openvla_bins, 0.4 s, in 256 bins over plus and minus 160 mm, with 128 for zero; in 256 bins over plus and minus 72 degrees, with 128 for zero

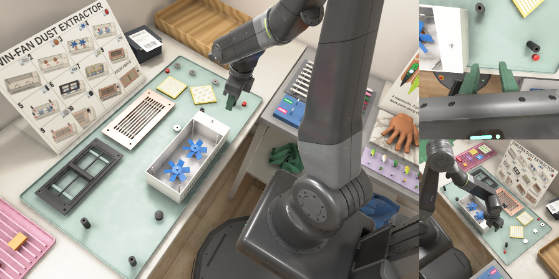R 69 -119 914, -13 57 81, 37 -73 57, 32. Base. Camera 790, 12 -57 -82

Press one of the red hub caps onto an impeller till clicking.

162 102 180 127 128 128 73 128 128 128
